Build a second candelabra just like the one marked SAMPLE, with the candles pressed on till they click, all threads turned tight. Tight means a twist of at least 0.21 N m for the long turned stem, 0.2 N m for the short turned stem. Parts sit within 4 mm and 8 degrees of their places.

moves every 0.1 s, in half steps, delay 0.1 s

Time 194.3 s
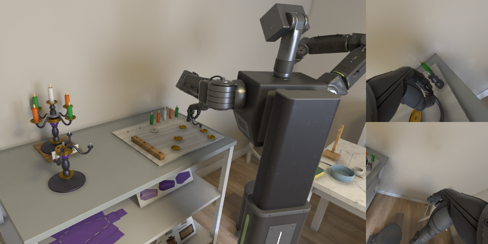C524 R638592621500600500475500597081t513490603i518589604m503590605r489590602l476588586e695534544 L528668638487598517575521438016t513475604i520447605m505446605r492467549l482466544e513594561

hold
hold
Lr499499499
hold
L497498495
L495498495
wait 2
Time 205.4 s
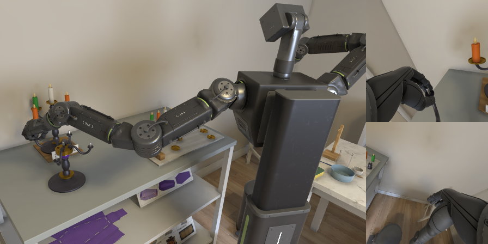C524 R638592621500600500475500597081t513490603i518589604m503590605r489590602l476588586e695534544 L376634481473591532595520523013t512474604i519451604m505445606r491464547l482465543e481608447

L502522499
L502526499
L502524499502500501500
L502518499
L502510499t499493499i501498501m500508497
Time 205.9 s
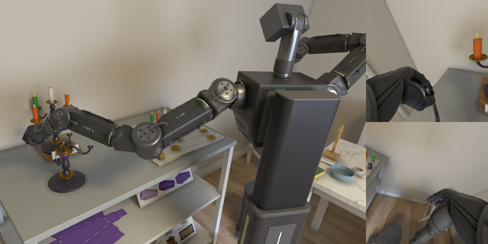C524 R638592621500600500475500597081t513490603i518589604m503590605r489590602l476588586e695534544 L376639481473590535595519525013t512474604i519451604m505445606r491464547l482465543e482609447

hold
Lt499493498
Lt499494498m500507497r500500501
Lt500497499i499501499m500504498l500501501
Lt500498500i499500500m500503499
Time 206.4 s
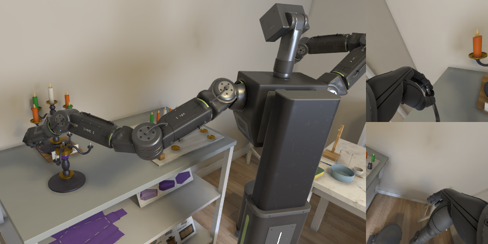C524 R638592621500600500475500597081t513490603i518589604m503590605r489590602l476588586e695534544 L376640481473590535595519525015t512474604i520449605m505445606r491464547l482465543e482610448

L502500499t500499500i500499500m500501500l501500500
Lt500499500m500499500r500500499l500499499
Lt500501500i501498500m500499500
L502494499t500502500i500498500m500498500
L502474499t500503500i500497500m500498500
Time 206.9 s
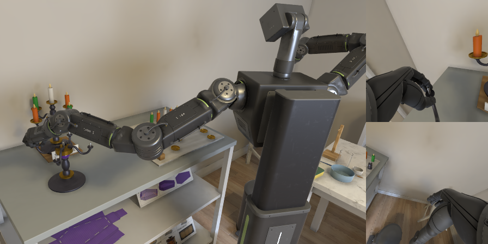C524 R638592621500600500475500597081t513490603i518589604m503590605r489590602l476588586e695534544 L376640481473590535595519525017t513475605i520448605m505444606r491464547l481465543e482610448

L502456499t500505499i500493500m500495499r500500501l500500501
L502458499t500505499i500493500r500502503l500501502
Lt500504500m500498500r500502505l501502505
Lr500501503l501501503
Lr500500502l501501504
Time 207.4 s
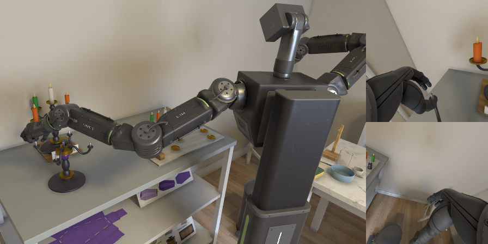C524 R638592621500600500475500597081t513490603i518589604m503590605r489590602l476588586e695534544 L376635481473590535595519525029t512481604i520440605m505439605r492466550l481466545e481608447

Lr500500502l501501502
Ll500501502
Lr500500502l500500501
Lt500503500i499496501m500503498r500500502
Lt500511501i497486502m499515489
Lt500521500i496477500m499522474r500500502
Lt500524499i495477498m500520466r500500501l500500501
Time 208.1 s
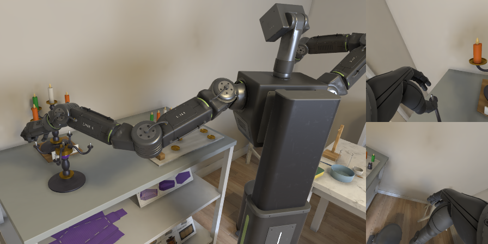C524 R638592621500600500475500597081t513490603i518589604m503590605r489590602l476588586e695534544 L376635481473590535595519525032t512483605i519437606m505441604r492466554l482467549e481608447

Lt500518498i495485497m501509473
Lm501502483
hold
Lm500500496
L504496501t501498501i500503501
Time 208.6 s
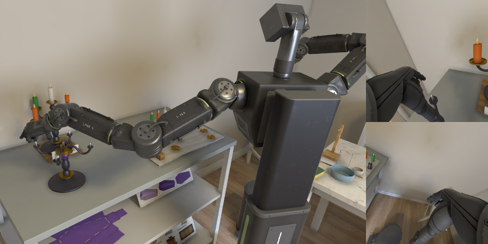C524 R638592621500600500475500597081t513490603i518589604m503590605r489590602l476588586e695534544 L376635481473590535595519525060t512510603i513412604m505463564r492466555l482467550e481608447

L513486514498502499500t501493501i500508500
L527476532498504499500t500490497i500512493
L550476561495508497500t500489494i500509493e510508492
L570484587495510495500i500503494e512514493
L585498606493514494500t501497495i500500497e512516495
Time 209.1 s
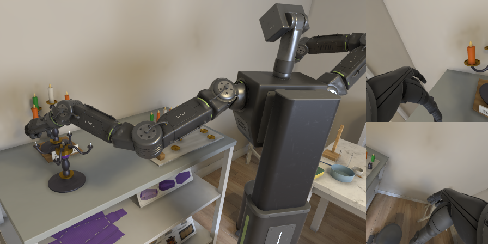C524 R638592621500600500475500597081t513490603i518589604m503590605r489590602l476588586e695534544 L379632485474590535595519523043t512500602i513425600m505463563r492466555l482467550e482608446

L591506616491516494500e507512498
L592514618491516494500t499505491
L592520618491518494500t499503498i500504500m500500499
L594524619491518494500t500506503i499500500
L594526619489520493500t500501499i500499500e482494520
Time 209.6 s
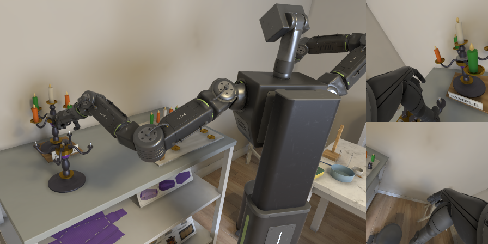C524 R638592621500600500475500597081t513490603i518589604m503590605r489590602l476588586e695534544 L396634507480593532598516514038t513496599i513426597m505463563r492466555l482467550e483610446

L592528618489520493500t499500496i500498500e474486528
L592528618489520493500t499498496e463460531
L590530618488520492500m500500501e451432534
L593534616488520492500t500499499e442408546
L591536616488522492500e437398566
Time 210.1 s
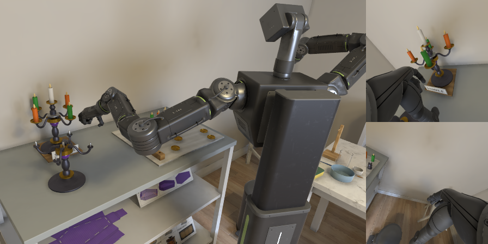C524 R638592621500600500475500597081t513490603i518589604m503590605r489590602l476588586e695534544 L413639530487596526599513500039t512496597i513425597m505463562r492466555l482467550e478605450

L593538616488522492500e438398585
L593540616487522494500e443410605
L595542617487520494500e453430620
L593544616487520494500e463452629
L591544614487520494500
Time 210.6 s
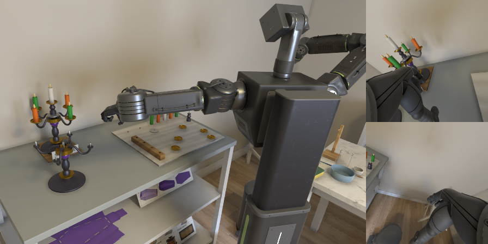C524 R638592621500600500475500597081t513490603i518589604m503590605r489590602l476588586e695534544 L431647552494598519599509485039t512496597i513425597m505463563r492466555l482467550e466587467

L589544613488520497500
L589544613488520497500
L589546613488518497500
L589548613488518497500
L590552611490518497500
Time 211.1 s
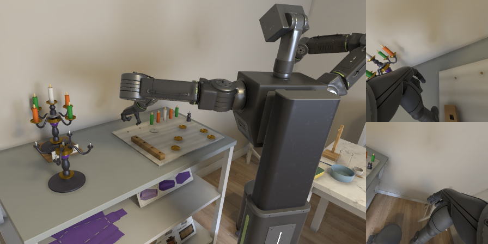C524 R638592621500600500475500597081t513490603i518589604m503590605r489590602l476588586e695534544 L448656574498599511596505472039t512496597i513425597m505463563r492466555l482467550e463581494

L588554611490518499500
L589558609490516499500
L585558606490514499500
L578558594492512500500
L565552580494512500500
